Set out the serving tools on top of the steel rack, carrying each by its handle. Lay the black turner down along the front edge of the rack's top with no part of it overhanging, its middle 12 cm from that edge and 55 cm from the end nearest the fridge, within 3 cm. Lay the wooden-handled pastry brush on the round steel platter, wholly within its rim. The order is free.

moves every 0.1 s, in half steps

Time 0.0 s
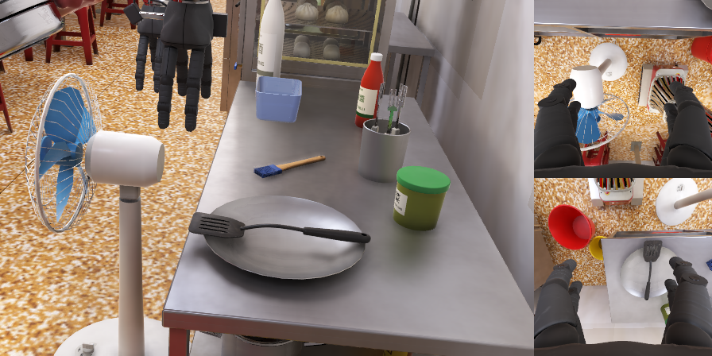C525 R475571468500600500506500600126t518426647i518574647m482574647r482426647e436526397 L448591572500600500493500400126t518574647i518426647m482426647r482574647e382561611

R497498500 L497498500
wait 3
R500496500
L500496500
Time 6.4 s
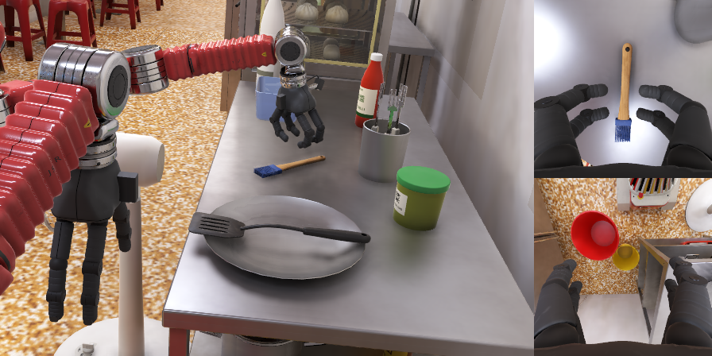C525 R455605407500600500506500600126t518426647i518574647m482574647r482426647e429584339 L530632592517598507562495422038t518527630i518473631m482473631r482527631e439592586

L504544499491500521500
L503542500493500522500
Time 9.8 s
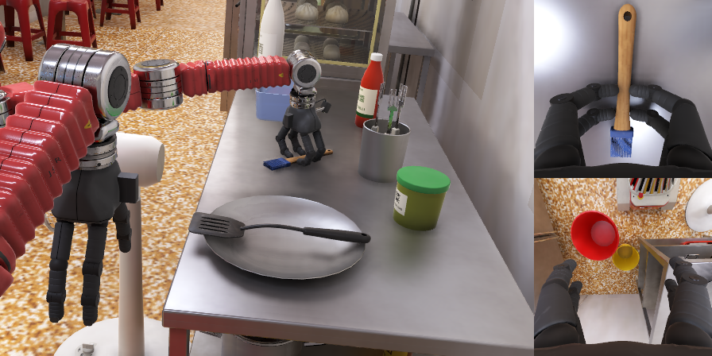C525 R455605407500600500506500600126t518426647i518574647m482574647r482426647e429584339 L533646599509599507561500421012t518515631i518487631m482482629r482518629e449597575

L498480501t500498498i500505497m500505499r500495499
L496466498t500497498
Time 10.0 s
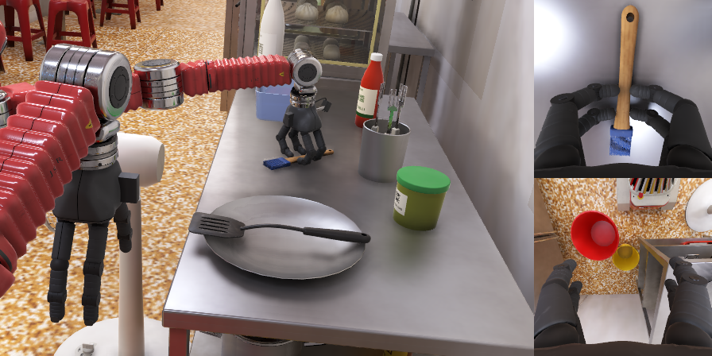C525 R455605407500600500506500600126t518426647i518574647m482574647r482426647e429584339 L533645599508599507561500421011t518516631i518488630m482483630r482518630e449596574

L492460497t500496498i500506497m500505498r500494498
L488458495i500507497m500505498
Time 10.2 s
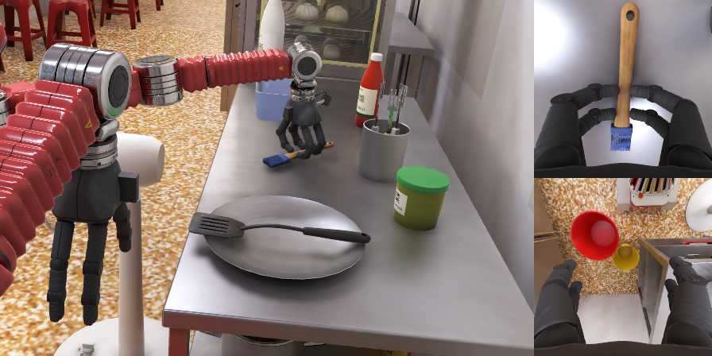C525 R455605407500600500506500600126t518426647i518574647m482574647r482426647e429584339 L533640598509599507561500421011t518515630i518488630m482484630r482517630e449594575

L483460493t500495497i500508496m500506497r500493497
L488472495m500507497
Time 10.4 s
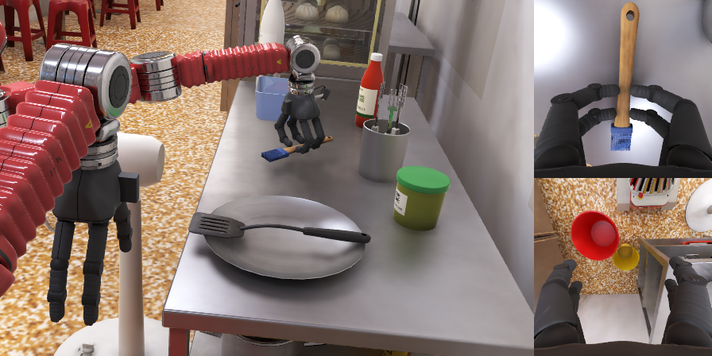C525 R455605407500600500506500600126t518426647i518574647m482574647r482426647e429584339 L531636598509599507561500421011t518515631i518488630m482484630r482517630e447592577

hold
hold
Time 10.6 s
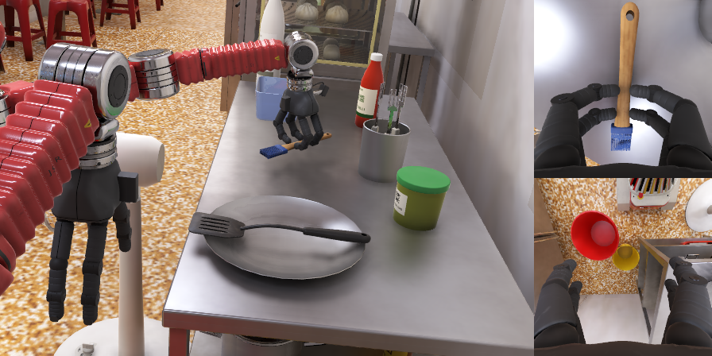C525 R455605407500600500506500600126t518426647i518574647m482574647r482426647e429584339 L531635598509599507561500421011t518515630i518488630m482484630r482517630e446592578

hold
hold
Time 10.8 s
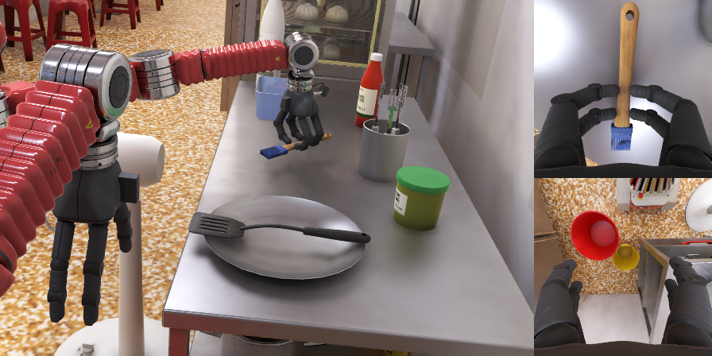C525 R455605407500600500506500600126t518426647i518574647m482574647r482426647e429584339 L531636598509599507561500421011t518515630i518488630m482484630r482517630e446592578

L496486483498506501500
L494474463498510501500
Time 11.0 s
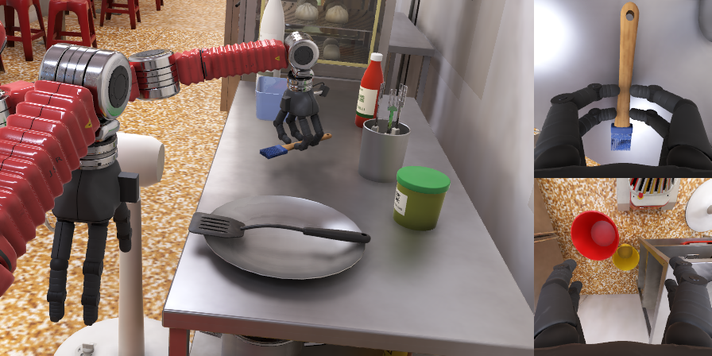C525 R455605407500600500506500600126t518426647i518574647m482574647r482426647e429584339 L530635596508599506560500420011t518515630i518488630m482484630r482517630e446592578

L490462440500516503500
L488460423498520504500
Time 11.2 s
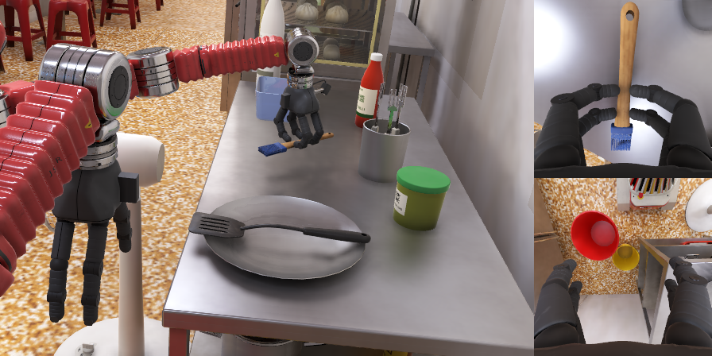C525 R455605407500600500506500600126t518426647i518574647m482574647r482426647e429584339 L530631590508600506555500417011t518515630i518488630m482484630r482517630e445591579

L488460407498524504500
L486464401498524504500
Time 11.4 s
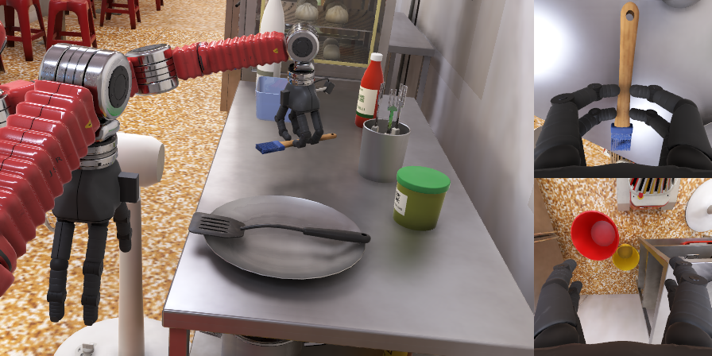C525 R455605407500600500506500600126t518426647i518574647m482574647r482426647e429584339 L529627580507600505548501412011t518515630i518488630m482484630r482517630e445589579

L486472398498524504500
L485478394498526504500
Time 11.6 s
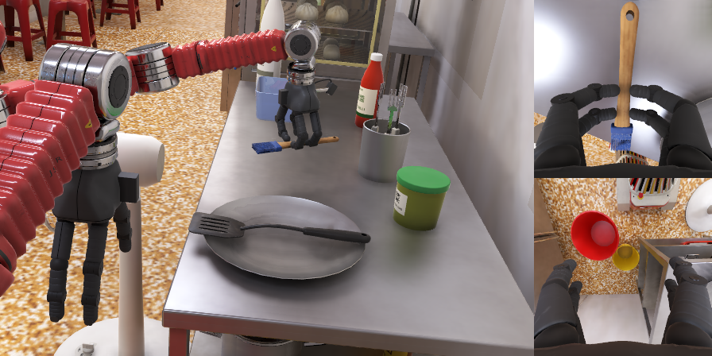C525 R455605407500600500506500600126t518426647i518574647m482574647r482426647e429584339 L527625572506600504542501409011t518515630i518488630m482484630r482517630e445589578

L486482393498526504500
L485486394497526505500
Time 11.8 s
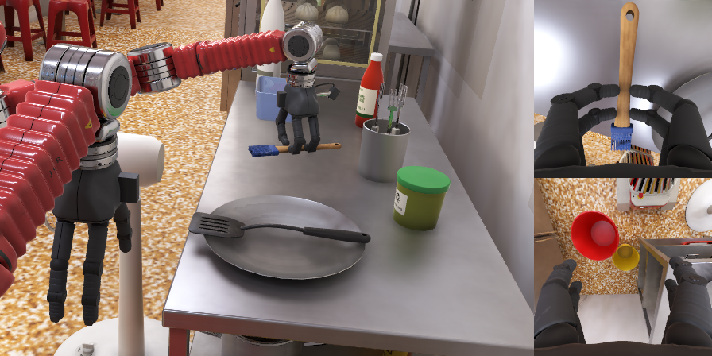C525 R455605407500600500506500600126t518426647i518574647m482574647r482426647e429584339 L526623557505600503530502405011t518515630i518488630m482484630r482517630e447588576

L486488396497524505500
L486488393498526504500e521492466
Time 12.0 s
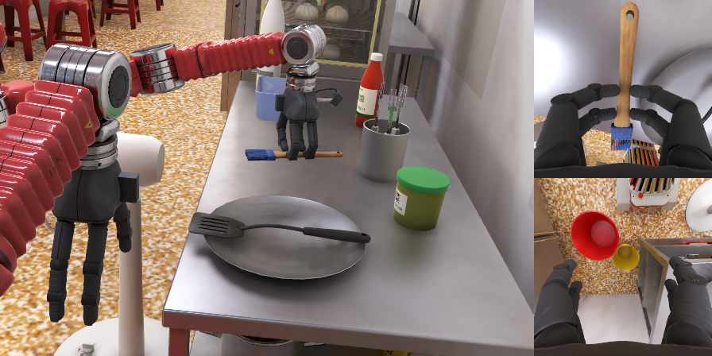C525 R455605407500600500506500600126t518426647i518574647m482574647r482426647e429584339 L524622546503600502521501402011t518515630i518488630m482484630r482517630e449588572

L486488393497526503500e521486463
L485490394497526503500e517474461
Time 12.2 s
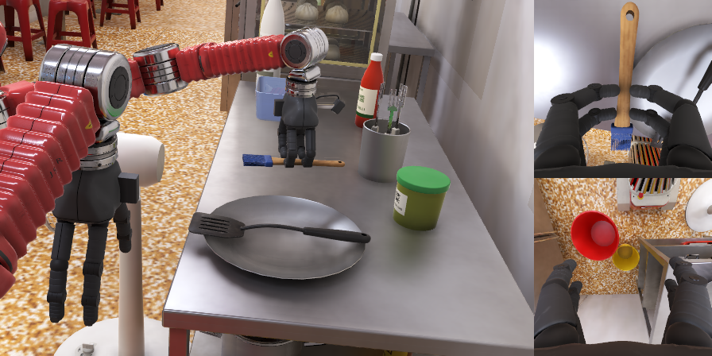C525 R455605407500600500506500600126t518426647i518574647m482574647r482426647e429584339 L523621534502600501511501401011t518515630i518488630m482484630r482517630e451586569

L485498394498524504500
L487516406498520504500
